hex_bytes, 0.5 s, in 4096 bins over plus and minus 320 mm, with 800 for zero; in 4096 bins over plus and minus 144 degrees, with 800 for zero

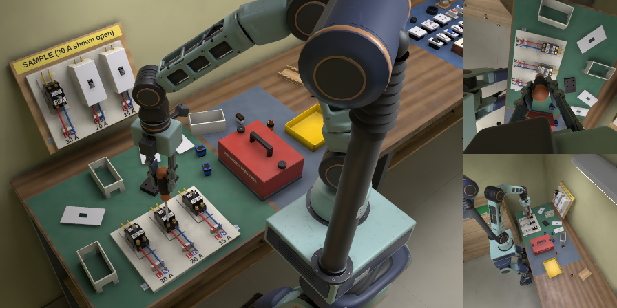R -156 903 800, 0 100 0, -91 0 41, 32. Base. Camera 1920, 0 71 70, 100 -1 0

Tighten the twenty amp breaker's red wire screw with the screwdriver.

81A7E98007FF7FDB7FFFF800800800
